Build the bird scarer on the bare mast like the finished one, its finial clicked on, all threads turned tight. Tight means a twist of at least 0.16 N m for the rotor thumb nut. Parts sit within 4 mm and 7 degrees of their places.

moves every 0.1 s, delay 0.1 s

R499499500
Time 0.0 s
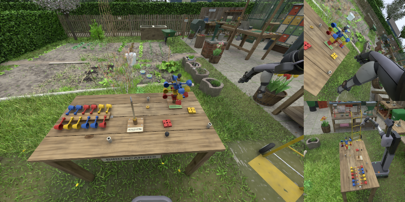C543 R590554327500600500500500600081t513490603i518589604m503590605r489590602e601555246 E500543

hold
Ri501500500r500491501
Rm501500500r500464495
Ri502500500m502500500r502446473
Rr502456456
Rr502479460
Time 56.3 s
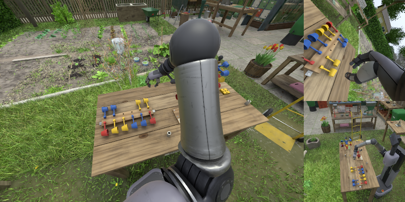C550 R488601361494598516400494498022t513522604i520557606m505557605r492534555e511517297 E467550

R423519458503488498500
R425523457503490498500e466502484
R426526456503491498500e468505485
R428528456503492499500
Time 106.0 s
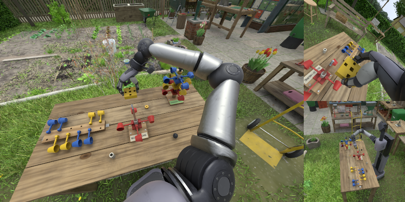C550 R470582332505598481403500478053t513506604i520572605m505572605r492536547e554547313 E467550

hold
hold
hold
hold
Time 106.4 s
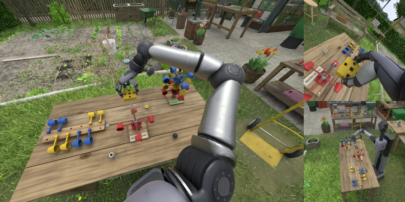C550 R470582331504598481403500478053t514506604i520572606m505571605r492536547e555547313 E467550

R501500492500499500500
R503500485499499500500e508506498
R505501477499498500500
R506501472
R505503474499498500500
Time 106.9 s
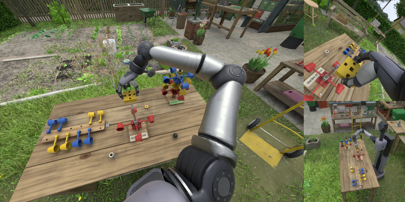C550 R471583326504598480403500476053t514506604i520572606m505571605r492536547e558548312 E467550

R504506479t500516499
R502509486
R501512493
R500517496
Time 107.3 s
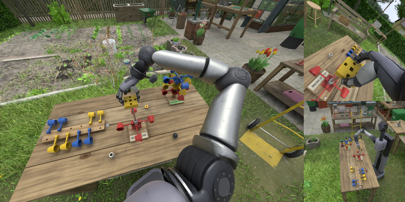C550 R472585321505598480403499475053t514506604i520572606m505571605r492536547e560549311 E467550

R500522498
R499523499
R500521499
R499518499
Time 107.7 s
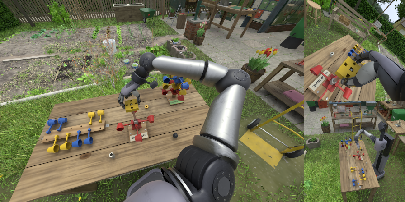C550 R472591321505598479403499475053t514506604i520572606m505571605r492536547e561551312 E467550

R499515499
R499510499t499516499m500492499
hold
hold
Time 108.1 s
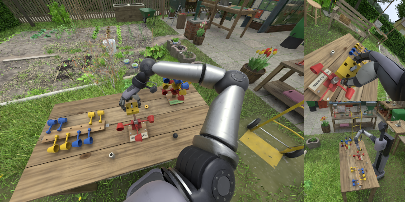C550 R472596320505598479403499475053t513506604i520571606m505571605r492536547e561552312 E467550

hold
hold
R499505499500501500500
R499510499499502499500
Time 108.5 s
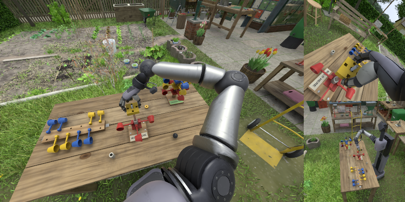C550 R472596320505598479403499475053t512506604i520571606m506571605r492536547e561553312 E467550

R499511500494502498500
R499509501489501497500
R499506502483500496500
R498505502480500495500
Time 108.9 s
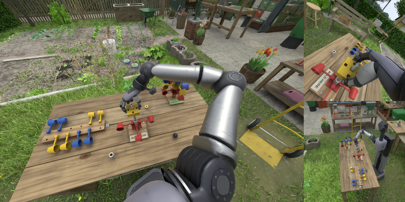C550 R472599321507595470403500477053t512506604i520571606m506571605r492536547e559553313 E467550

R499504502481500495500
R499504501483500496500
hold
Rt502516499
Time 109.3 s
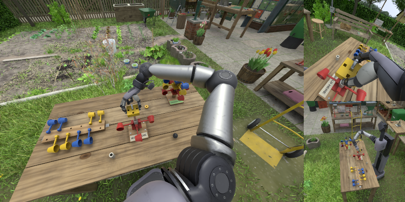C550 R472600321511588453403499477053t512506604i520571606m506571605r492536547e555554316 E467550

hold
R499500499
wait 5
R499500498
hold
hold
R499509498
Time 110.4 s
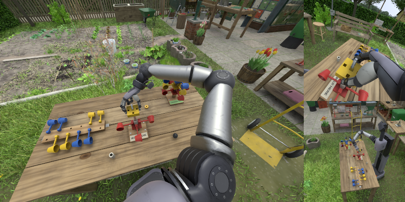C550 R472601321511587452403499477053t513506604i520571606m506571605r492536547e554554316 E467550

R499519498501500500500
R499536498502500500500
R499547498504500500500e499516504
R500548497504500500500
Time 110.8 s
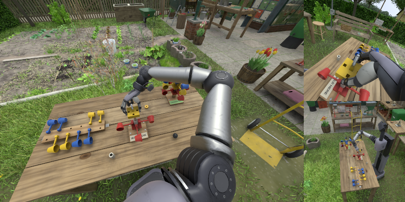C550 R472609321511588453403500477053t513505604i519571606m506571605r492536547e554557317 E467550

R500541498
R500530498502500500500
R499521498t501513499i500495499m500494499
R499512498t500504500i500498500m500498500
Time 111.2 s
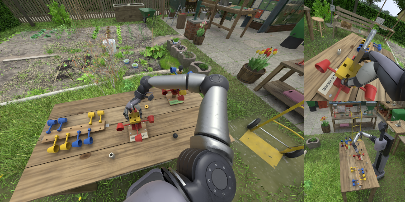C550 R472620320511589455403500477053t513505604i519571606m506571605r492536547e553561318 E467550

Rt500499500i500501500m500501500
Rt500498500i500502500m500502500
Rt500497500i500504500m500504500
R500500499t500496500i500505500m500505500
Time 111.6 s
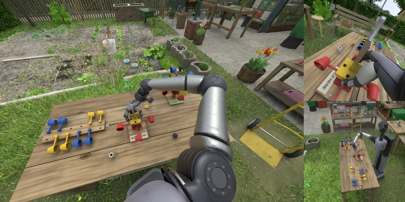C550 R472622320511589456403500477057t512503604i520573605m506573605r492536547e553561318 E467550

Rt500492500i500509500m500509500r500499504
Rt500494500m500508500
Rt500497500r500500505
Rr500499505
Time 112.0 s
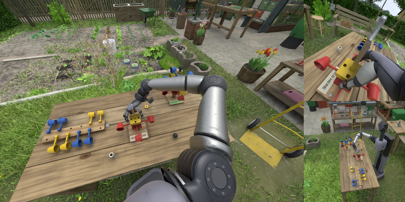C550 R472622320511589456403500477074t512496604i520581606m506582605r492535550e553561318 E467550

Rr500499504
Rr500499503
hold
hold
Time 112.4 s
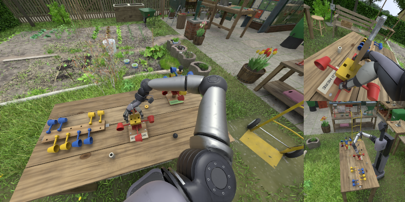C550 R472622320511589456403500477074t512496604i520582606m506583605r492534555e553561318 E467550

R498491503
R497482509
R494469519
R492461526501500499500
R492461528
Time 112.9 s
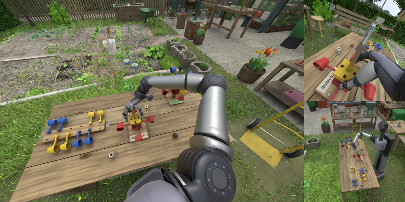C550 R471615325511589456403501477074t512496604i520582606m506583605r492534555e551559319 E467550

R493467525
R495478516
hold
hold
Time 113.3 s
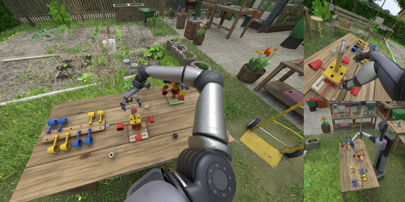C550 R469607331512589456403501477074t512496604i520582606m506583605r492534555e547556319 E467550

hold
hold
hold
B501503501
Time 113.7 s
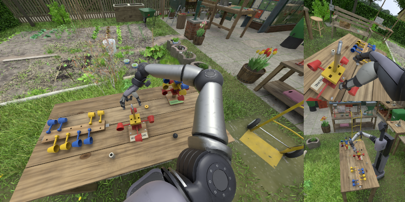C550 R469606332512589456403501477074t512496604i520582606m506583605r492534555e547556319 E467550

B503510503
B506521506
B508533509
B511543512
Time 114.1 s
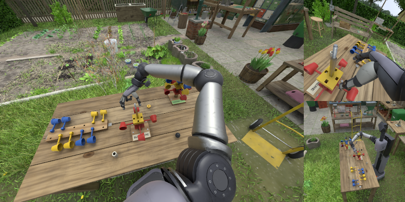C550 R468606331512589456403501477074t512496604i520582606m506583605r492534555e545556319 E467550

B513551514
B515558516
B516563518
B517565519
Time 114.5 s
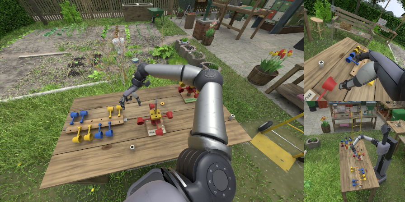C550 R469607332512589456403501477074t512496604i520582606m506583605r492534555e546556319 E467550

B517566519
B517565518
B516562518
B515556516
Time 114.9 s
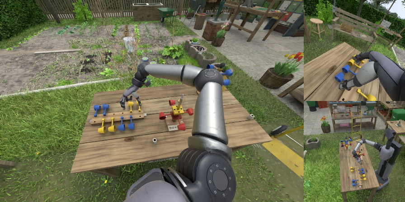C550 R469607332512589456403502477074t512496604i520582606m506583605r492534555e547556319 E467550

B513549514
B510540511
R502499500 B508530509
B505518506
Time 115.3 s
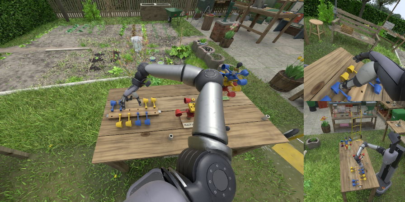C550 R470607332512589456403502477074t512496604i520582606m506583605r492534555e549556320 E467550

B502508502
hold
hold
hold
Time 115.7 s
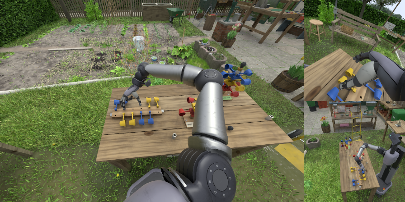C550 R469606332512589456403501477074t512496604i520582606m506583605r492534555e547556319 E467550

hold
hold
hold
hold
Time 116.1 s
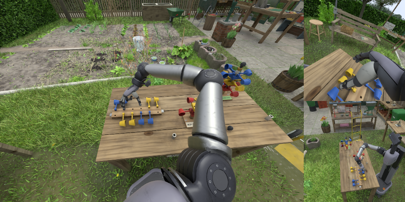C550 R469607332512589456403501477074t512496604i520582606m506583605r492534555e547556319 E467550

R503503504502501500500t500505500i500496500m500496500
R507507512504501500500t500513500i500489500m500488500
R516516526508503501500i500489500m500488500
R524524539512505502500t500512500i500489500m500488500
R531532551516506503500t500512500i500489500m500488500
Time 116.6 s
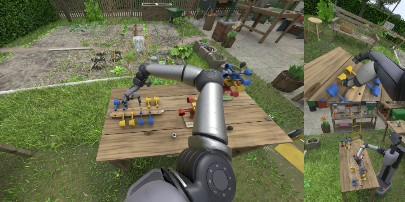C550 R472609337511591460402502478052t512507604i520572606m506572605r492534555e549557319 E467550

R536536558519507503500t500512500i500489500m500488500
R538539561520507504500t500510500i500489500m500490500
R538540561519508504500t500503500i500494500
R533541552517507503500t500503500i500496500
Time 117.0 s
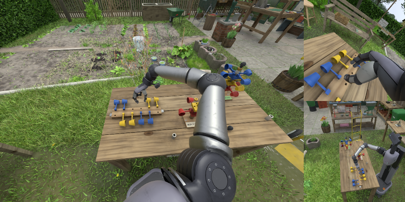C550 R484623358504598480401501487026t512520605i520558606m506558605r492534555e552561318 E467550

R526541541513505502500i500498499m500498499
R516538525509503501500t501507499i500496499m499496499r500500499
R508532513t500502500i501500500m500499500r500500501
R503521505i500501500
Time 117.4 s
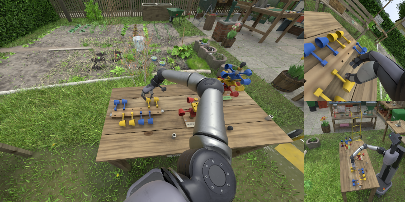C550 R490634368501600490400500491019t513523604i520555605m505555605r492534555e551567319 E467550

Rt500498500r500500501
Ri500501500m500501500
hold
hold
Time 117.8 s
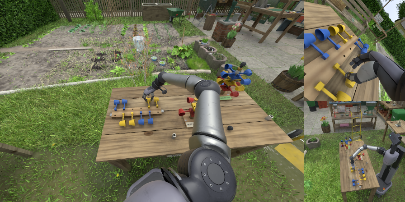C550 R491638369501600492400500492022t513522604i520557605m505556605r492534556e551568320 E467550

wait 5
R500506499500500501500
R500513499t500503500i500498500m500498500
R500521499500501501500t500504500r500500499
R499523499501501501500t500502500i500498500
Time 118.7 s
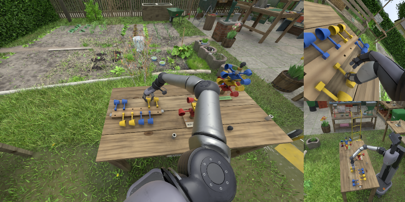C550 R491640369500600491400500492020t513523604i520556605m505556605r492534556e550569320 E467550

R499523498t500504499i500498499m500498499
R499519499t500499500i500501500m500501500
R500512499t500504499i500498500m500498500
Rt501509498i499496499m500496499r500500498
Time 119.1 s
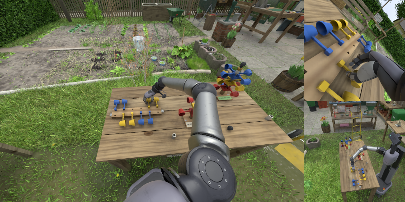C550 R491648369500600492400499493016t513526604i520555605m505554605r492534555e549572320 E467550

Rt501512496i499494498m499494498
Rt500499501i500499500m500498500r500500501
Rt499497502i501499501m500498501
Rt499495502i500504501m500502501
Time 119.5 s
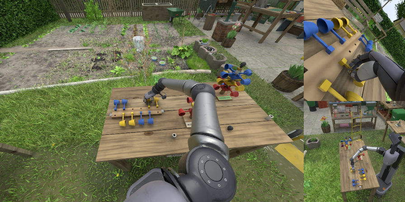C550 R491648369499600492400499493006t513532603i519551604m505550604r492534554e549573320 E467550

Rt500505499i500499500m500498500r500500499
Rt501512496i499495499m500495498r500500497
Rt500503501i500497501m500496501r500500501
Rt500495502i500497501m500502501
